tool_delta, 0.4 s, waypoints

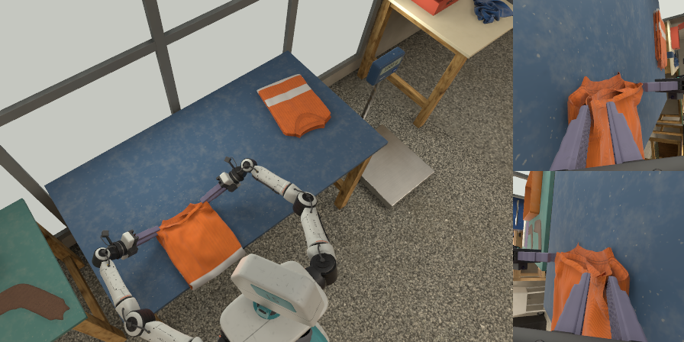R -187 1630 764, -76 50 -42, 42 86 28, 24. L -392 1629 612, 62 50 60, 38 -87 32, 24. Base. Camera 1684, 2 87 49, 100 -3 0

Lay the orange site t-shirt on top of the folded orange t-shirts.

R484500451499499495500 L483501452501499504500 B500500500
